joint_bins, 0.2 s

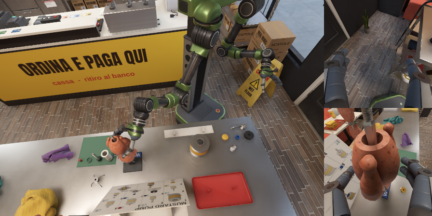R joints 83 32 101 23 -72 94, 174 -923 1092, -19 -81 -56, -97 22 0, 104, tips 0 -61 145, 12 60 147, -12 60 147. L joints 3 -20 134 54 -81 59, 466 118 913, 76 -21 -61, -26 -97 1, 126, tips 0 75 145, 12 -74 146, -12 -74 146. Torso joints 569. Base. Camera 575 -914 1830, -47 32 -82, 65 75 -8

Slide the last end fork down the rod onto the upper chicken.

124 123 153 122 111 139 210 128 128 128 128 128 128 128 128 128 128 128 128 128 128 128 255 128 128 128 128 128 128 128 128 128 128 128 128 128
